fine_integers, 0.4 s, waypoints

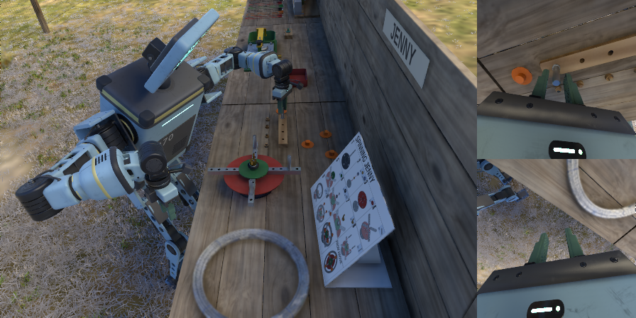R 402 -327 1047, 0 -1 -100, 97 -25 0, 34. L 307 532 923, 0 0 -100, 1 -100 0, 30. Base. Camera 1047 -766 1811, -49 61 -62, 82 57 -8
40158,-32713,104657,24822,19164,-17,3366,30674,53244,92306,31371,225,51,2976,0,0,0

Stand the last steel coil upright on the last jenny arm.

40142,-32745,104630,24823,19164,-17,3366,30669,53246,92355,31371,226,58,0,-2,-1,0
